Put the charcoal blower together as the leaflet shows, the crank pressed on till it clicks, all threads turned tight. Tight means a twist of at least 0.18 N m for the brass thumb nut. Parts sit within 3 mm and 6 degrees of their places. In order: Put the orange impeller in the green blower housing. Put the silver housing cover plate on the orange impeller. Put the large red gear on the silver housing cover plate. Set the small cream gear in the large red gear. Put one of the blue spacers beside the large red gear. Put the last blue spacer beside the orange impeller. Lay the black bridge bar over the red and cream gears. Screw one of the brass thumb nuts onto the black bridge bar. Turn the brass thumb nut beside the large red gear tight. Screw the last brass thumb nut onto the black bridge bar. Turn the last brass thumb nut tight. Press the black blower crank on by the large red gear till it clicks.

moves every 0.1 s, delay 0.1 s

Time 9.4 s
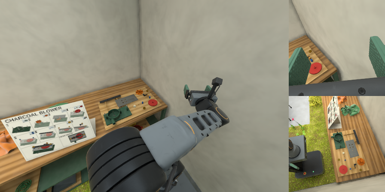C543 R569576347512506599599496488094e494546256

hold
B505500497
B517500490
B533499481
B547499474
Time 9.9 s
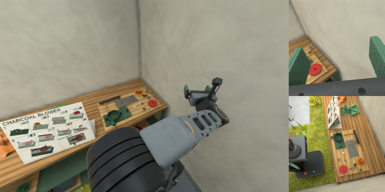C543 R569576347512506599599496489094e495546255

B553499471
B552499472
B546499473
R501500499 B534499481
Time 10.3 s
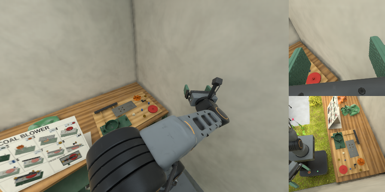C543 R569576347512506599599496488094e496546253

B517500491
hold
hold
hold
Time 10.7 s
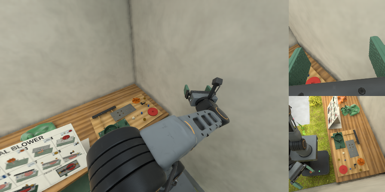C543 R569576347512506599599496488094e494546256

R499500502
hold
hold
hold
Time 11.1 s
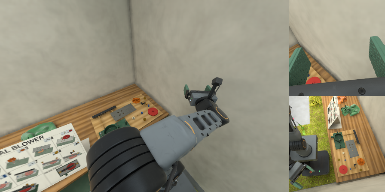C543 R569576347512506599599496488094e494546256

R490503510499498500460
R479508520497496500460
R470514528495493501460
R465519532493491501500
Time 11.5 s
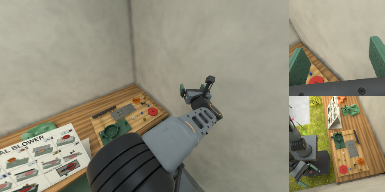C543 R563578353508509599600496492094e496546253

R462522535492490500460
R461524535492490500460
R462525535493490500460
R463527534493490500467
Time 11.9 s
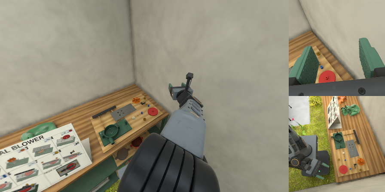C543 R547587368494520598600497507061e509543252

R463527534492490499500
R463528533492490499500
R463528533493490499500
R464529533493490499500
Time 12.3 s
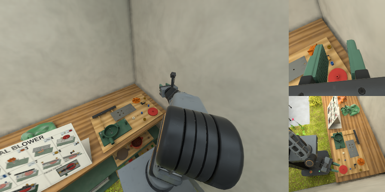C543 R532599382481530593598497521033e520539264

R464530533493490499500
R464530532493490498500
R465530531493490498500
R466531531493490498500
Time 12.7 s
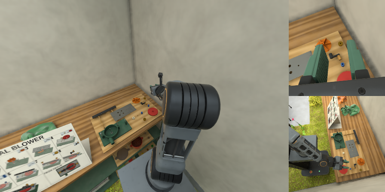C543 R516611396469540586594497535033e524539283

R466533531493490497500
R466534531493490497500
R467534530493490497500
R468535530493490497500
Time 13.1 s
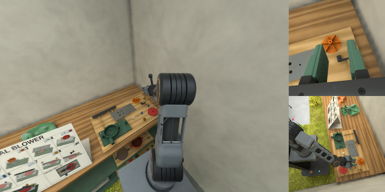C543 R502625409459550576588498548033e523544303

R469536529493490497500
R470537528494490496500
R471539527494490496500
R473541525494491496500
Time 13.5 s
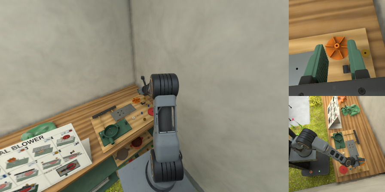C543 R489640421452559564579499561033e519555321

R476544522494491496500
R480545519495491496500
R487539513496493496500
R494530506498496497500
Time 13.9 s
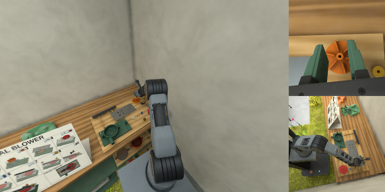C543 R479659429448567552571500571033e514570336

R498516502499498499500
hold
hold
hold
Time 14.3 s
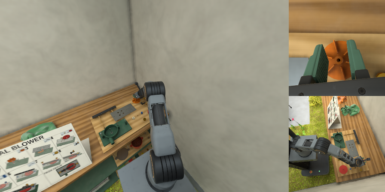C543 R478665430447569550569500573033e513577340

R499509499501500501500
R498518498501500502500
R499519498
R500513499
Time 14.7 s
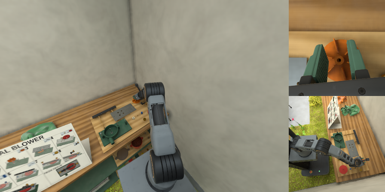C543 R478669430446568550569501573033e513579341

R500507500
R500503500
hold
hold
R500500500500500500468
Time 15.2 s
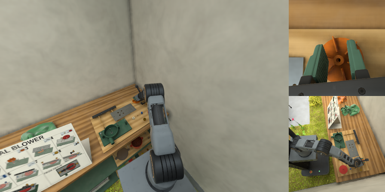C543 R478672430446567550569501573033e513581342

hold
hold
hold
hold
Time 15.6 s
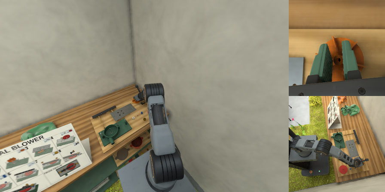C543 R478672430446567550569501573016e513581342

hold
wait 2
R500490500
R499480498
R495469489500498500500
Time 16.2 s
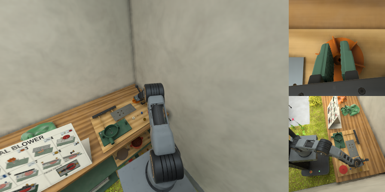C543 R478671429446567550569501573015e513580342

R489465478500496500500
R484467466500495500500
R480474458500495500500
R478480453499494500500
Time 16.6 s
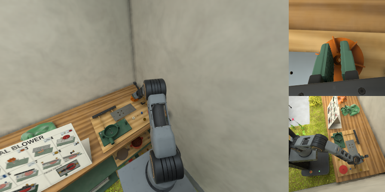C543 R474657421444567548566500575015e512568334

R477484452499494499500
R477487451500494500500
R477490450500494500500
R477492450499494500500
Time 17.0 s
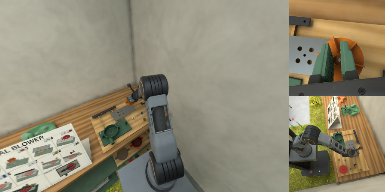C543 R465650401441568544560500580015e510556321

R476493450499494500500
R476494449500494500500
R476495449500495500500
R477497449499495500500
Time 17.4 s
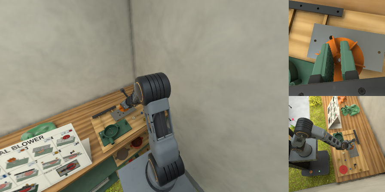C543 R455646380438568539553500585015e507549309

R476498449499494500500
R477499450500494500500
R477501450500494500500
R477504451500494500500
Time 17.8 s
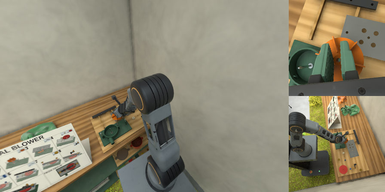C543 R445645359435568534547500588015e506544298

R478506454500495500500
R484509465500496500500
R491512479
R496509491499499500500
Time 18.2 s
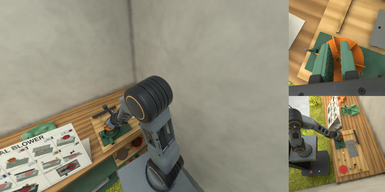C543 R436647341433568530541499591015e503543292

hold
R500500500
hold
hold
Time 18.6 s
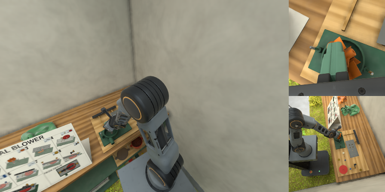C543 R435650338433568529540500592000e502544293

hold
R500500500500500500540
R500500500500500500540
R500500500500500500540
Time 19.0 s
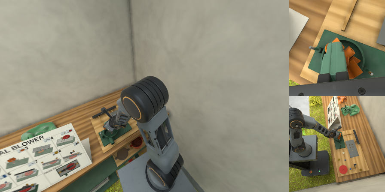C543 R435650338433568529540500592000e502544293

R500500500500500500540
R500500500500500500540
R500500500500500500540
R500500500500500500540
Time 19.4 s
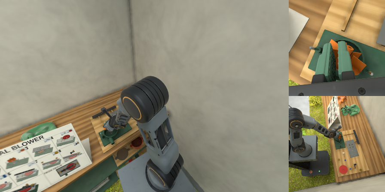C543 R435650338433568529540500592014e502544293

R500500500500500500533
hold
R500500500
hold
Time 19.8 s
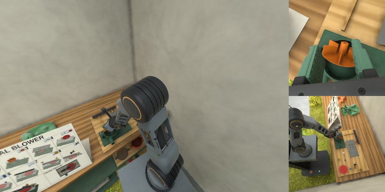C543 R435650338433568529540500592050e502544293

hold
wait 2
R499498501497501497474
R499496502495502494500
R499496503494502493500
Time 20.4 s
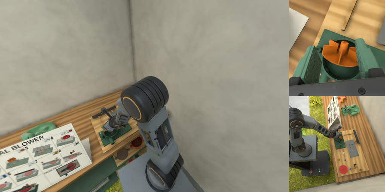C543 R435650338434570528540501592056e502544293

R498496503494502493500
R498497503494502494500
R498498503495502495500
R498499503495502495500
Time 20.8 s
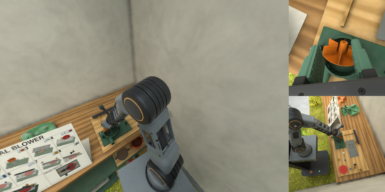C543 R434648339442578523543505590040e503543291

R497499503495502495500
R497500502495502495500
R497500503494502494500
R497501504492503492500
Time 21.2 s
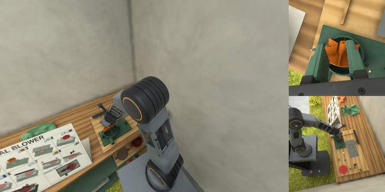C543 R433648341448583519546508589030e502544292

R496503506490503490500
R496506506488504489500
R496507506487505488500
R496508505486505488500
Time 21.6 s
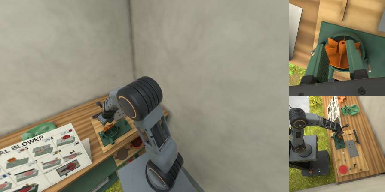C543 R431649343461592508551514585030e498546296

R496508505486504488500
R497508505486504488500
R497508504487504489500
R497507503489504491500
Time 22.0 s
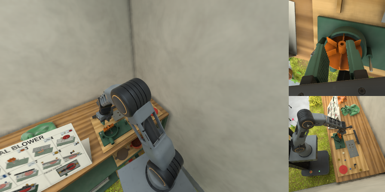C543 R430652345478597491559521578030e490552303

R498506502492503494500
R499503501495501497500
R500501500
hold
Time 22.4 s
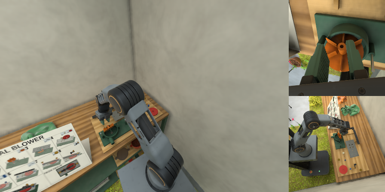C543 R429655345487597479564524573030e486557308

hold
R500512499500501500500
R500522497
R500523497
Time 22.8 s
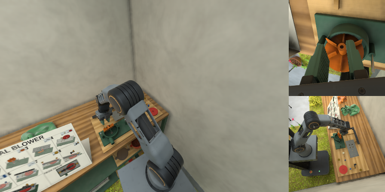C543 R429656345486597479565525572030e485558309

R500516499499500500500
R501509500
hold
hold
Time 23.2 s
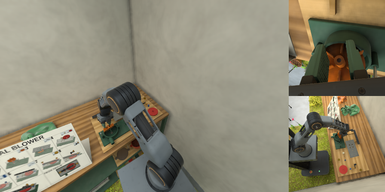C543 R429664345487597478565525572030e483561311

hold
R500500500500500500470
hold
hold
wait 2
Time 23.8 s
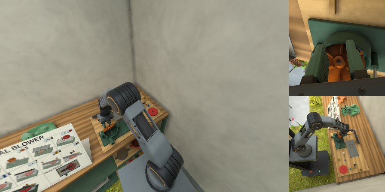C543 R429664345487597478565525572026e483561311

hold
hold
hold
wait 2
R500490500501500500500
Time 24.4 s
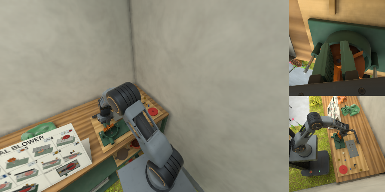C543 R429664345487597478565525572015e483561311

R500481500503499502500
R499476501510498509500
R499477502517497516500
R500476499521495521500
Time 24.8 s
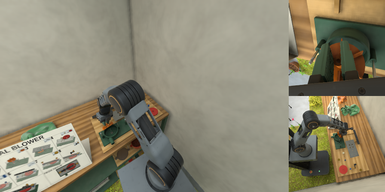C543 R429657345479597487562523575015e486556307

R502477497522495521500
R504481496518496518500
R505487495514497514500
R505492496511498510500
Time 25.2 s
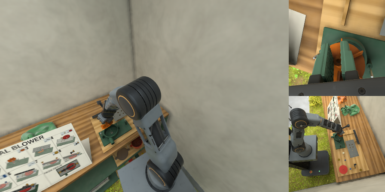C543 R430648344452587512551516584015e497546297

R505495496508498508500
R504496495506498507500
R504497496506498507500
R503498496506498507500
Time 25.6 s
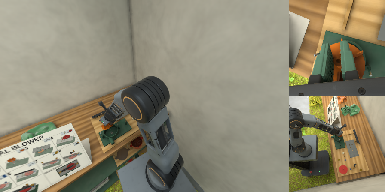C543 R432646342442579520547512587015e502544292

R504499496506498507500
R504500495507498508500
R505502493509498510500
R505505494511497513500
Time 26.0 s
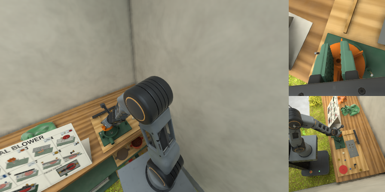C543 R433645340433569526544509590015e504543291

R504508495512497514500
R502510498510498512500
R501509499507499508500
R501506500504499504500
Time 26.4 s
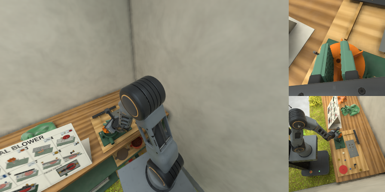C543 R435649338421552533540502592015e500545296

hold
R500500500
hold
hold
R500502500
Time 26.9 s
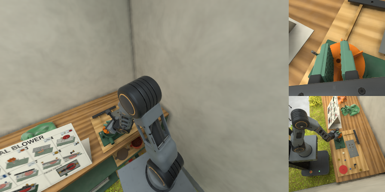C543 R435650338420550534540500592015e498547298

R501504500500500501500
R501506501
R501506500
R500506500
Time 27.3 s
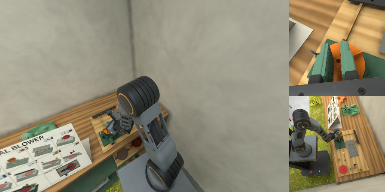C543 R435652338420549534540501592015e497547299

R500506500
R500506500
R500505500
hold
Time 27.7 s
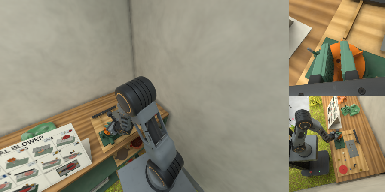C543 R435654338420549534540501592015e495549301

hold
hold
R500511500
R499521500
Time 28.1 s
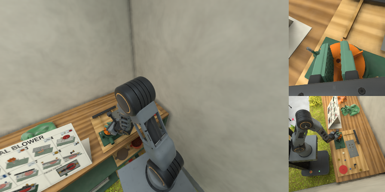C543 R435655338420549534540501592015e494549302

R499527500
R499525500
R499521500
R499514500500500500510
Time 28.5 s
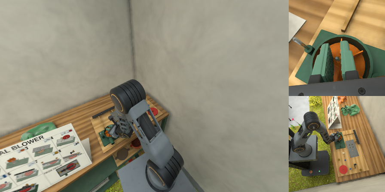C543 R435666338420549534540501592015e487557309

hold
R499502500
hold
hold
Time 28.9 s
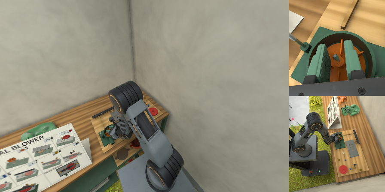C543 R435668338420549534540500592025e485560312

hold
R501486500
R501472501
R501463508499502499500
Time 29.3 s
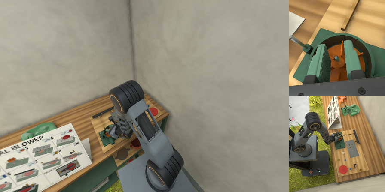C543 R435664338420549534540501592025e486558310

R502464518498504498500
R504476534497508496500
R506491548496512494500
R506502555494514493500
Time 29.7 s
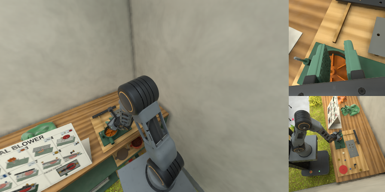C543 R436652349425554539547502588025e497549302

R507507556494514493500
R508511555494514494500
R507515554494514494500
R507519552493514494500
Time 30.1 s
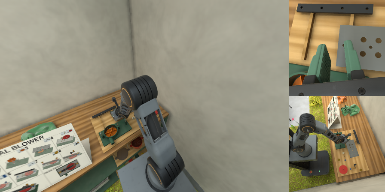C543 R439656372439564547564505577025e497552309

R507521547493513495500
R506522535495511496500
R503520522497508497500
R501512511498504499500
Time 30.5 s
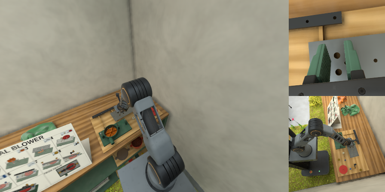C543 R442665389452572550576506564025e494560319

hold
hold
R500500499
R500502499
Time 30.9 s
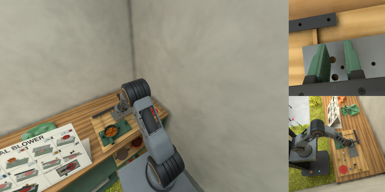C543 R442666391453573550578507563025e493563322

R500510500501500500500
R499517500502500501500
R499518500
R500513499
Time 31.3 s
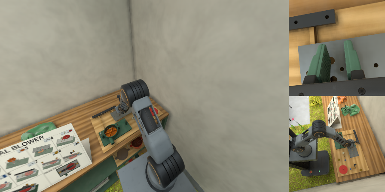C543 R442671391453571552578506563025e492565323

R500507499
hold
hold
hold
R501500500499500500500
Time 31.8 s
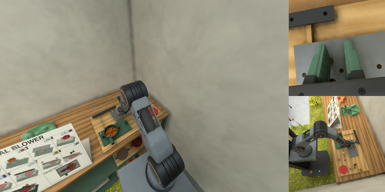C543 R442674391453571552578506563025e490567325

R501501501499500499500
R501501501
R500502500
R500503500
